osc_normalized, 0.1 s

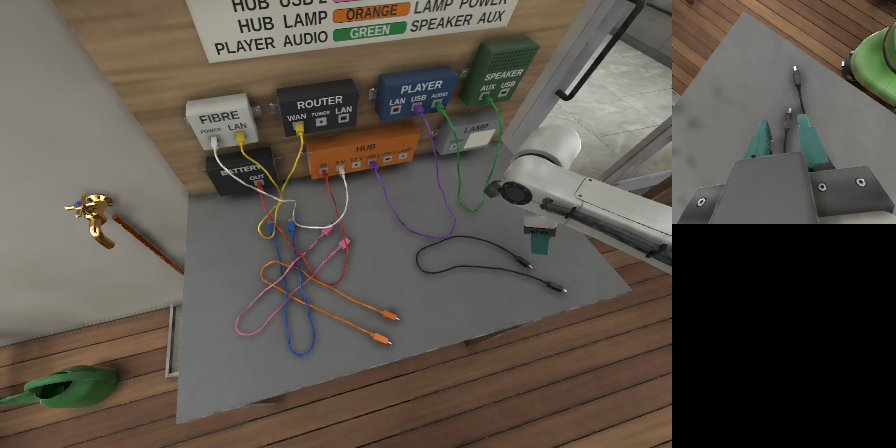R 681 -318 95, -34 -36 -87, -73 68 0, 35. Base. Head -14 57. Camera 510 178 602, 53 -13 -84, -24 -97 0

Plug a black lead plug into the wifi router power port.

[-0.006, -0.006, -0.028, 0.002, 0.002, -0.025, 0.26, 0.000, 0.000, 0.000, 0.000, 0.000]
